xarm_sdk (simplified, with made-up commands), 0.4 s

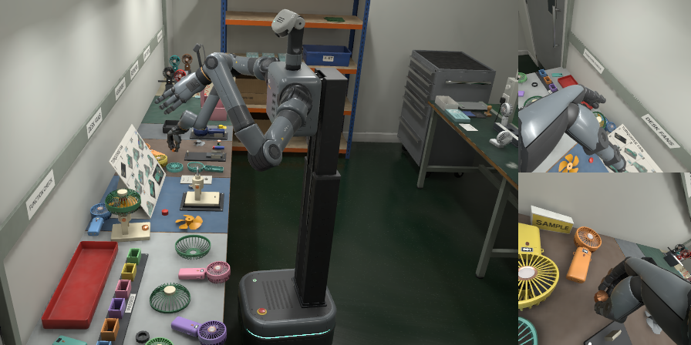R 537 -527 56, 0 0 -100, 57 -82 0, 18, tips 17 28 123, 25 64 125, 6 62 124, -13 40 60. L 535 210 584, 48 -70 -53, -63 -69 35, 96, tips 17 13 122, 29 -106 123, 6 -107 125, -18 -107 121. Base. Camera 515 1933 1128, -16 -88 -44, -99 16 4
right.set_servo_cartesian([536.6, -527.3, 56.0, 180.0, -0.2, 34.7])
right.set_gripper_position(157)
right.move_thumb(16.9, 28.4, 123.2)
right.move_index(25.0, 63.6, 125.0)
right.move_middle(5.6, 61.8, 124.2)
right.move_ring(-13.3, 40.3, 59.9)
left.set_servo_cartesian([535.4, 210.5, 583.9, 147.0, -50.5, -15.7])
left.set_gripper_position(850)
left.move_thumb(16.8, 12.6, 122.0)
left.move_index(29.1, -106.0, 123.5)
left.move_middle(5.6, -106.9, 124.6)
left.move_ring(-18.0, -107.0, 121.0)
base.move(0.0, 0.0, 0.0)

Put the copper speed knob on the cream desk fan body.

right.set_servo_cartesian([514.8, -461.6, 113.0, 180.1, -0.4, 39.7])
right.set_gripper_position(25)
right.move_thumb(17.9, 40.0, 120.5)
right.move_index(24.0, 55.6, 122.0)
right.move_middle(5.6, 57.8, 122.7)
right.move_ring(-13.4, 42.1, 56.4)
left.set_servo_cartesian([534.6, 211.2, 584.0, 147.0, -50.5, -15.6])
